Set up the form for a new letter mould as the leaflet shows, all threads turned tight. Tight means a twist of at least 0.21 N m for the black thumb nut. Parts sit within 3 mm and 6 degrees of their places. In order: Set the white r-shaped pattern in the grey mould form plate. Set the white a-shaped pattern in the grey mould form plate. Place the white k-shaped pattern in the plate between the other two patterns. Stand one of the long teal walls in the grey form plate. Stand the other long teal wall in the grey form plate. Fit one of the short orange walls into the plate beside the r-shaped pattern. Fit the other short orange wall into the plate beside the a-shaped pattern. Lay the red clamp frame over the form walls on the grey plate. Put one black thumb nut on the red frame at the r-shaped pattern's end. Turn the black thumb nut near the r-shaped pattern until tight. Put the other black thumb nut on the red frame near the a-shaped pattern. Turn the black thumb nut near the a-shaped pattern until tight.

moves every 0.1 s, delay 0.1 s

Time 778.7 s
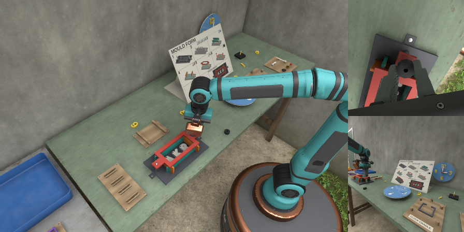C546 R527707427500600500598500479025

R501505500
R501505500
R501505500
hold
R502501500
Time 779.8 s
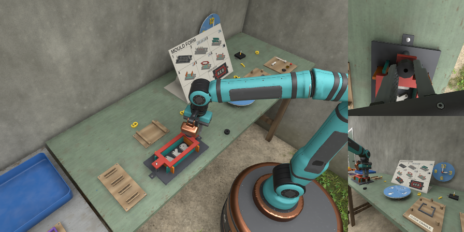C546 R526709427500600500582500442025

R502501501500569500500
R502501501500569500500
R502501500500569500500
R502501500500569500500
R502501500500569500500
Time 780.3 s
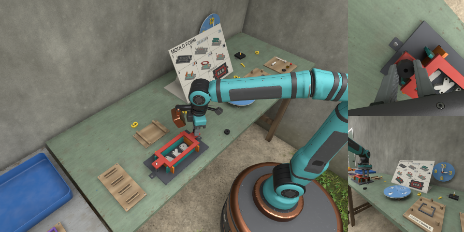C546 R526709427500600500504500400025

R502501500500569500500
R502501500500569500500
R502501500500569500500
R502501499500569500500
R502501499500569500500
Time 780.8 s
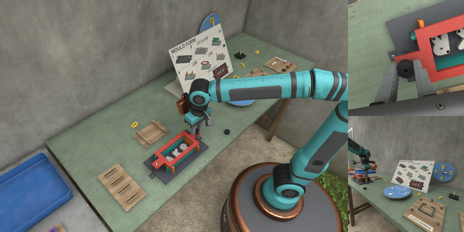C546 R526709427500600500417500444025

R502501499500569500500
R502501499500569501500
R501501499500569501500
R501501499500569501500
R501501499500569500500
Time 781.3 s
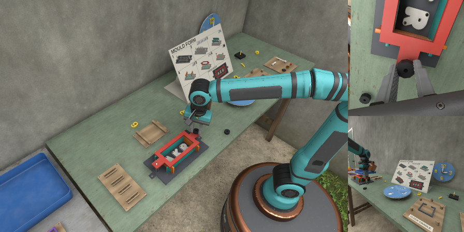C546 R527709427500600500414500550025

R501501499500569500500
R500501499500569501500
R500501499500566501500
R500501499500547501500
hold
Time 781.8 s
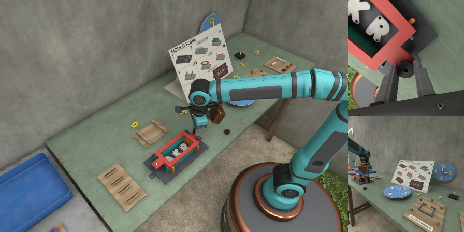C546 R527710427500600500492500600025

hold
R500501500
hold
R501499500500500500500
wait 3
R501499499500500500510
R501499499500500500508
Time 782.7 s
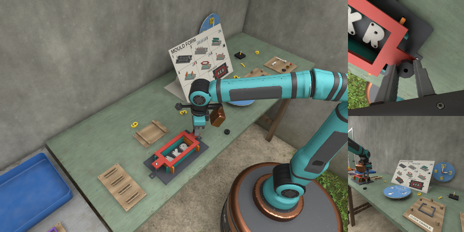C546 R527710427500600500498500600025

hold
R501499500
R501499500500499500500
R500499500500482501500
R500500500500459501500
R500500500500440501500
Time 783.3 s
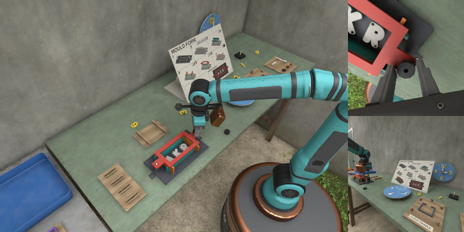C546 R527710427500600500494500600033

R501500500500432500500
R501500500501431500500
R501499500501430500500
R501499500501430500500
R501498500500430500500
